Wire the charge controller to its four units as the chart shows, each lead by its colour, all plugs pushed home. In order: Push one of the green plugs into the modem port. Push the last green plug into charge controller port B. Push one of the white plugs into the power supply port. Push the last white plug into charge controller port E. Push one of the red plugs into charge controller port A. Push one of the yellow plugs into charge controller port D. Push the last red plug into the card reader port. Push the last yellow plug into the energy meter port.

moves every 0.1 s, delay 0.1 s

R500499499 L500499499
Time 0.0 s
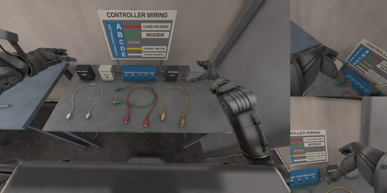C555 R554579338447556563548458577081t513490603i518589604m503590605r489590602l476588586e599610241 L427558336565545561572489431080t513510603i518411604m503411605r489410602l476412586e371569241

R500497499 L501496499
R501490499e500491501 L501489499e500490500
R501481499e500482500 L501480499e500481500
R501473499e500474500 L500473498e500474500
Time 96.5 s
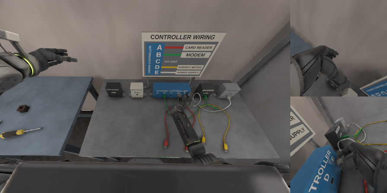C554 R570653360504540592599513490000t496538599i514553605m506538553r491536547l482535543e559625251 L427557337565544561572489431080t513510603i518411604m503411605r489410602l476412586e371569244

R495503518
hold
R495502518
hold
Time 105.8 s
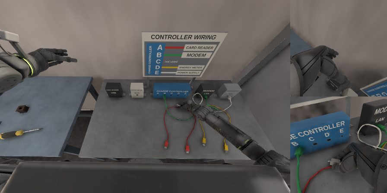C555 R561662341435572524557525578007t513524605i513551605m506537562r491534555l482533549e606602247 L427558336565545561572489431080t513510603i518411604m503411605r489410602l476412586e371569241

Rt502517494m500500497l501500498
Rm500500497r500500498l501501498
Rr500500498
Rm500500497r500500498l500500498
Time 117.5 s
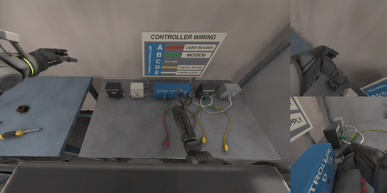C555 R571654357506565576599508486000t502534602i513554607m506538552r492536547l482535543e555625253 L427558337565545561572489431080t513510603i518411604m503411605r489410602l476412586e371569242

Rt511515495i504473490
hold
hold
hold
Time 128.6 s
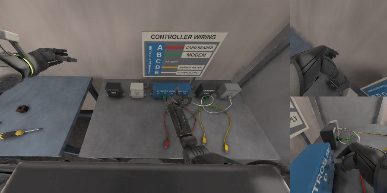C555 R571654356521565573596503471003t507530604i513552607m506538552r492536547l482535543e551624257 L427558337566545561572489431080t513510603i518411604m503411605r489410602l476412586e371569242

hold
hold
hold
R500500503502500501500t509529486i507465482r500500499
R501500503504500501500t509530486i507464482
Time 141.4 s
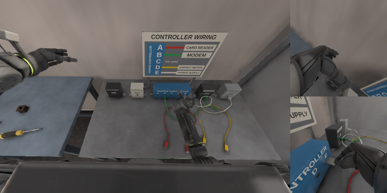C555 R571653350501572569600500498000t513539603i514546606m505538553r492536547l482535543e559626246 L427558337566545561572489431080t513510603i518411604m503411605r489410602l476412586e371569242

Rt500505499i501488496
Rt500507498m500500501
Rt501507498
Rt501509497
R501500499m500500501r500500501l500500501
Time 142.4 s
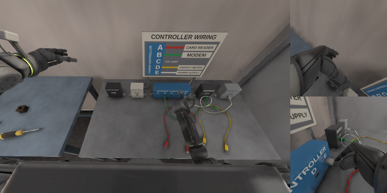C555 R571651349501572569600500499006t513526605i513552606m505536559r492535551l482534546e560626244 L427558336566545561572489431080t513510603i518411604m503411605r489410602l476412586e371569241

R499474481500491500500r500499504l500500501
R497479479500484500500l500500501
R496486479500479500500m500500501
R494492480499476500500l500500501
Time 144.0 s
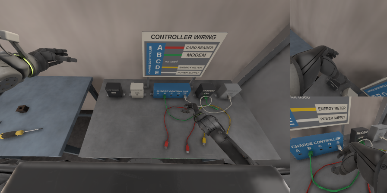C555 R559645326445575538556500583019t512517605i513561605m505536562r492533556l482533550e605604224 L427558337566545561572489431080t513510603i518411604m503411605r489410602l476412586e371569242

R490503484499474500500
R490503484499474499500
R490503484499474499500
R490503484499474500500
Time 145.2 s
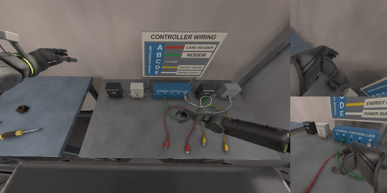C555 R548648311435575489484500599019t512517605i513561605m505536562r492533556l482533550e623570252 L427558336565545561572489431080t513510603i518411604m503411605r489410602l476412586e371569241

R496501493500489499500
R494502489500484499500
R492503486500479499500e486474544
R491504484500476499500e483479543
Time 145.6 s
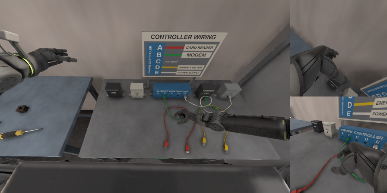C555 R546648309437575480469499595019t512517605i513561605m505536562r492533556l482533550e620562265 L427558336565545561572489431080t513510603i518411604m503411605r489410602l476412586e371569241

R490504483499474499500e481484540
R489505482499474499500e482491533
R489504482499474499500e482496529
R488505482499474499500e483500525
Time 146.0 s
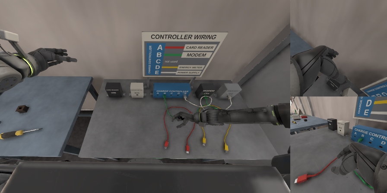C555 R543650303446575463443500582019t512517605i513561605m505536562r492533556l482533550e615558275 L427558336565545561572489431080t513510603i518411604m503411605r489410602l476412586e371569241

R488505483500474500500e482500525
R488505483500474500500e481503524
R488506483500474500500e479503525
R487506483500474500500e478505524
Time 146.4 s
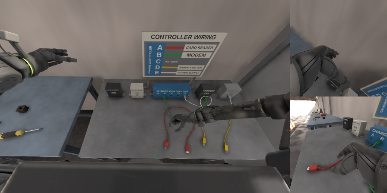C555 R539652297459575449422500563019t512517605i513561605m505536562r492533556l482533550e610559283 L427558336565545561572489431080t513510603i518411604m503411605r489410602l476412586e371569241

R488506484500475500500e478505523
R489506485500477500500e481507518
R491506486500481500500e485508513
R491506486500487500500e491508507
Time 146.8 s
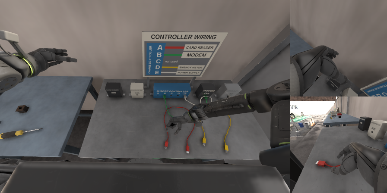C555 R536654292474575440408500540019t512517605i513561605m505536562r492533556l482533550e604561289 L427558336565545561572489431080t513510603i518411604m503411605r489410602l476412586e371569241

R493506488e495508503
R495504491500496500500e498505501
hold
hold
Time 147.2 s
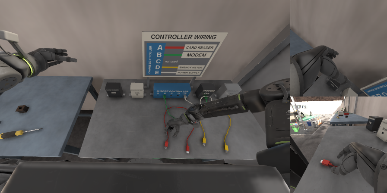C555 R534655289478575438406500534019t512517605i513561605m505536562r492533556l482533550e602563290 L427558336565545561572489431080t513510603i518411604m503411605r489410602l476412586e371569241

R500500499500500500500
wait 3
R498501494500502499500t500503500i500497500
R496503488499505498500t500506499i500496499m500500499r500500499e505504494
R494507481499508497500t500503500i500498500m499500500r500501500e508509490
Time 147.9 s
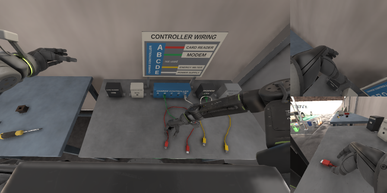C555 R534655288478575438406501535017t512518605i513560605m505536562r492533556l482533550e603563290 L427558336565545561572489431080t513510603i518411604m503411605r489410602l476412586e371569241

R492511477499510496500t500503500i500498500e510512487
R492514478499509496500t501506499i501494499m500500498r500500498l500501499e508516487
R494514482t500499500i499500500m501500500r500499500l500500501
R496512488500504499500t500498500i499501500m500500501
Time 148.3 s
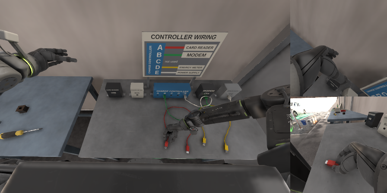C555 R531659282475575439410505543010t513524604i513555605m505536561r492534555l482533549e605568286 L427558336566545561572489431080t513510603i518411604m503411605r489410602l476412586e371569241

R498509493i499503501r500500501l500500501
R499505496
hold
hold
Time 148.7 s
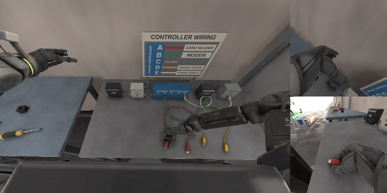C555 R530662280474576440411506546014t512521604i512558605m505536563r492534555l482533550e605570285 L427558336566545561572489431080t513510603i518411604m503411605r489410602l476412586e371569241

R500500499
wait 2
Rt500505500i500494500
hold
Rt500505500i500494500
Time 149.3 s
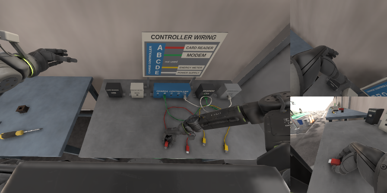C555 R530662280474576440411506546009t512524604i513555606m505536563r492534555l482533550e605570285 L427558336566545561572489431080t513510603i518411604m503411605r489410602l476412586e371569241

Rt500504500i501493500
Rt500504500i501493500
Rt500505499i501493498m500500499l500500499
Rt501512496i502488495m500500497r500500498l500500498
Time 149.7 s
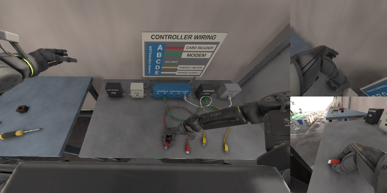C555 R530662280474576440411506546006t512525605i513551607m505536563r492534555l482533550e605570285 L427558336566545561572489431080t513510603i518411604m503411605r489410602l476412586e371569241

Rt502517494i503484493
Rr500500497l501500498
Rt502518494i503484494m500500497l501501498
Rr500500498
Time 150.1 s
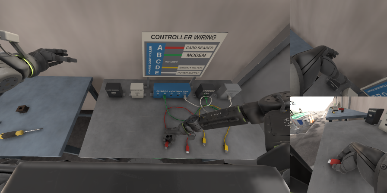C555 R530662280474576440411506546005t513526604i515550606m505536560r492534553l482533548e605570285 L427558336565545561572489431080t513510603i518411604m503411605r489410602l476412586e371569241

Rr500500498l500500498
Ri500483493m500500497r500500498l500500498
hold
Rt503517494r500500498l500500498
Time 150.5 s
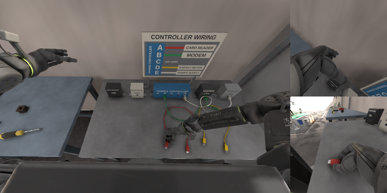C555 R530662280474576440411506546005t512526604i513550605m505537556r492534550l482534545e605570285 L427558336565545561572489431080t513510603i518411604m503411605r489410602l476412586e371569241

Ri503484494m501500498r500500498
R500497499t504524490i505478490r500501498l500500498
R500493499t504525490i505476489m500501498l500501499
R501488501500501500500t503525489l500501499
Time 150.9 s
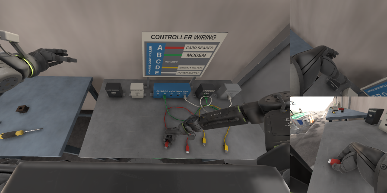C555 R530662280474576440411506546004t514527604i513550605m506537554r492534548l482534544e606570285 L427558336565545561572489431080t513510603i518411604m503411605r489410602l476412586e371569241

R502485505500503499500r499501499
R503485507500508499500
R503487509500515499500
R504489508499520499500
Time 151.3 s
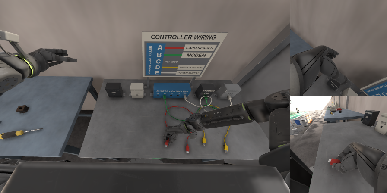C555 R531657282470576442415507552004t514527604i513551606m505538553r491535547l482535543e608566283 L427558336566545561572489431080t513510603i518411604m503411605r489410602l476412586e371569241

R504490509499523498500t502524490i505475488m500500499r500501499
R504492509499524498500
R504492510500524498500
R504493510500524498500
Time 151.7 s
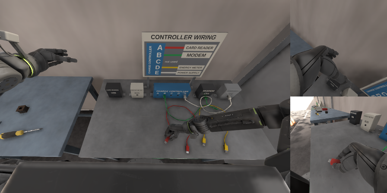C555 R531655285458576451432509572004t514527604i513551606m505538553r491536547l482535543e614565276 L427558336566545561572489431080t513510603i518411604m503411605r489410602l476412586e371569241

R504493510500524498500
R504494510500524498500
R504494510500524498500
R504494510500524499500
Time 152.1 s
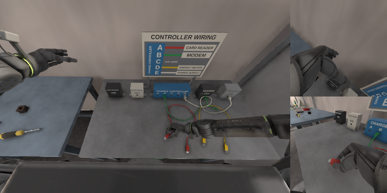C555 R532653290448577463453510588004t514527604i513551606m505538553r491536547l482535543e618567267 L427558336566545561572489431080t513510603i518411604m503411605r489410602l476412586e371569241

R504494509500524499500
R504494510500524499500
R503494510500524499500
R503494510500524500500e502509487
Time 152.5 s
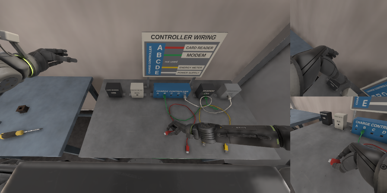C555 R533651293441578478478511597004t514527604i513551606m505538553r491536547l482535543e620571259 L427558336566545561572489431080t513510603i518411604m503411605r489410602l476412586e371569241

R503494510500524500500t501524490i505474488
R503494510501524501500
R503494510501524500500
R503494510501524500500
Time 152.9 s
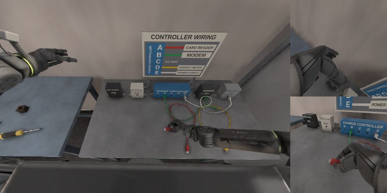C555 R534649298437578494505511599004t513527604i513551606m505538553r491536547l482535543e621574256 L427558336565545561572489431080t513510603i518411604m503411605r489410602l476412586e371569241

R502495510500524500500
R502495510500524500500
R502495510500524500500
R502494511500521500500
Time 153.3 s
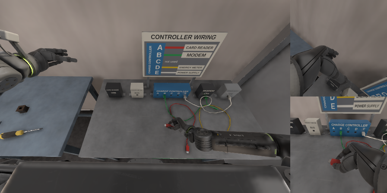C555 R534647302438578511531511594004t513527604i513551606m505538553r491536547l482535543e619578257 L427558337565545561572489431080t513510603i518411604m503411605r489410602l476412586e371569241

R503493514500516500500
R502493513501510500500
R502496509
hold
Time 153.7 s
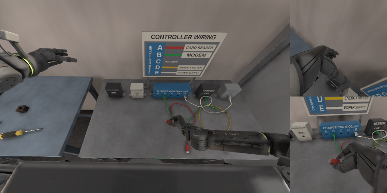C555 R535646306440578520544511589004t513527604i513551606m505538553r491536547l482535543e618580258 L427558336565545561572489431080t513510603i518411604m503411605r489410602l476412586e371569241

R501499501500501500500
hold
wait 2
B499501500
B495508500
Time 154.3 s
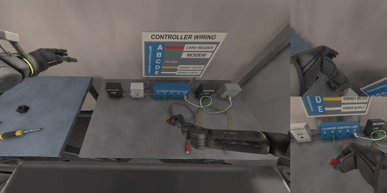C555 R535645307440578520545511588004t513527604i513551606m505538553r491536547l482535543e617580259 L427558336565545561572489431080t513510603i518411604m503411605r489410602l476412586e371569241

B489521500
B482534500
B476543500
B473548500
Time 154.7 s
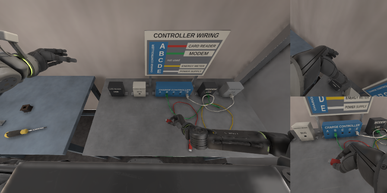C555 R534646306440577520545512589004t513527604i513551606m505538553r491536547l482535543e612580256 L426558336565545561572489431080t513510603i518411604m503411605r489410602l476412586e367570238

B473549500
B475546500
B479537500
B486525500
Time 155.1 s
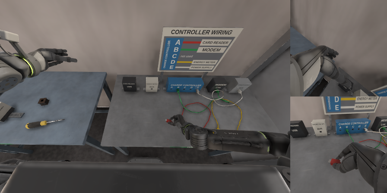C555 R536645307441578521545511589004t513527604i513551606m505538553r491536547l482535543e617580258 L427558337566544561572489431080t513510603i518411604m503411605r489410602l476412586e371569241

B494512500
hold
hold
hold
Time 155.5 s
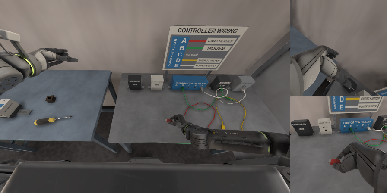C555 R536645307440578521545511588004t513527604i513551606m505538553r491536547l482535543e618580259 L428558337566545561572489431080t513510603i518411604m503411605r489410602l476412586e372568242

hold
hold
hold
hold
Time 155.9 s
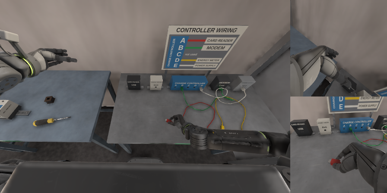C555 R535645307440578520545511589004t513527604i513551606m505538553r491536547l482535543e618580259 L427558336566545561572489431080t513510603i518411604m503411605r489410602l476412586e371569241

hold
hold
hold
hold
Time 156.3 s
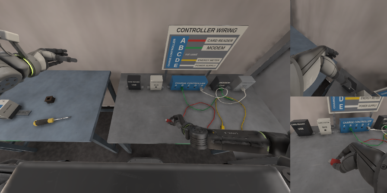C555 R535645307440578520545511589004t513527604i513551606m505538553r491536547l482535543e617580259 L427558336565545561572489431080t513510603i518411604m503411605r489410602l476412586e371569241

hold
Re500505493
Re500512483
Re500517475
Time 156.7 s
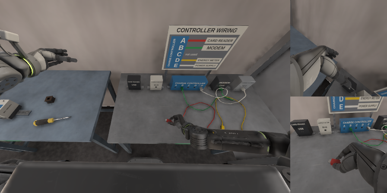C555 R535645307440578520545511589004t513527604i513551606m505538553r491536547l482535543e618581257 L427558336566545561572489431080t513510603i518411604m503411605r489410602l476412586e371569241

Re498520471
Re497521469
Re495521468
Re492522466
